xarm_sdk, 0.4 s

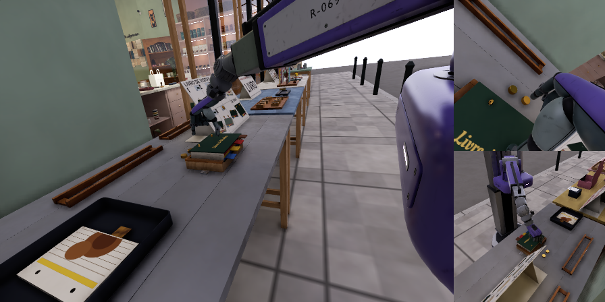R 663 -206 893, 1 -4 -100, 97 23 0, 51, tips 15 0 122, 16 95 121, 6 37 87, -9 32 78, -18 32 71. Base. Camera 176 306 1107, 57 -73 -39, -81 -57 -12
arm.set_servo_cartesian([663.5, -205.6, 893.1, -179.8, 2.5, 103.3])
arm.set_gripper_position(466)
arm.move_thumb(15.4, -0.4, 122.0)
arm.move_index(15.6, 94.6, 121.0)
arm.move_middle(6.4, 36.7, 86.6)
arm.move_ring(-8.8, 31.8, 78.1)
arm.move_little(-18.4, 32.5, 70.6)
base.move(0.0, 0.0, 0.0)

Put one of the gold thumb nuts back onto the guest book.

arm.set_servo_cartesian([750.7, -208.0, 870.3, -179.7, 0.2, 103.4])
arm.set_gripper_position(266)
arm.move_thumb(16.2, 15.8, 106.8)
arm.move_index(16.3, 79.5, 104.9)
arm.move_middle(6.4, 36.6, 86.4)
arm.move_ring(-8.9, 31.7, 77.5)
arm.move_little(-17.6, 32.6, 70.5)
